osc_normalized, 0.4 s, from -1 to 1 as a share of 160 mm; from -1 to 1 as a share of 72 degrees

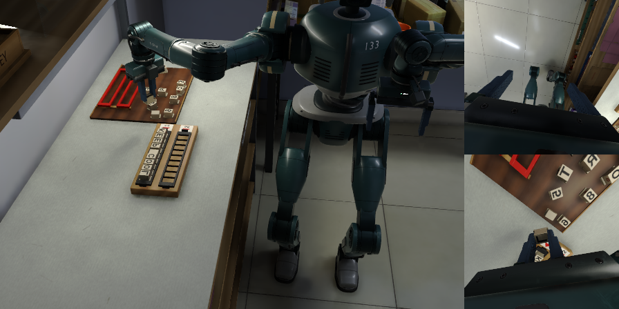R 152 -589 933, 1 -1 -100, -81 59 -1, 24. L 398 121 1069, 0 0 -100, 0 -100 0, 110. Base. Camera 1467 -58 1790, -77 -16 -62, -19 98 -1

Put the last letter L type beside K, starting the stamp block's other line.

[0.171, 0.252, -0.004, -0.007, 0.009, 0.554, 0.79, 0.000, 0.000, 0.000, 0.000, 0.000, 0.000, -1.00, 0.000, 0.000, 0.000]
